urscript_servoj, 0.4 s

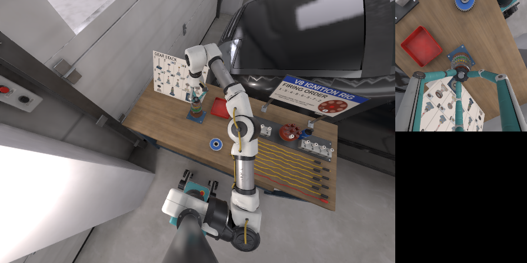R joints 127 -15 -119 35 -46 93 110, 622 203 230, 1 0 -100, -41 91 0, 29, tips 0 -20 198, 14 16 197, -21 5 198. Torso joints 230. Camera 165 18 926, 34 13 -93, 35 -94 0
servoj([2.2223, -0.2600, -2.0747, 0.6170, -0.8008, 1.6302, 1.9200])
rq_move(212)
set_thumb([0.000, -0.020, 0.198])
set_index([0.014, 0.016, 0.197])
set_middle([-0.021, 0.005, 0.198])
set_torso([0.230])

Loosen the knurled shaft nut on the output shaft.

servoj([2.1831, -0.2507, -1.9793, 0.6097, -0.9041, 1.6578, 0.8939])
rq_move(233)
set_thumb([0.000, -0.013, 0.196])
set_index([0.006, 0.003, 0.195])
set_middle([-0.006, 0.003, 0.194])
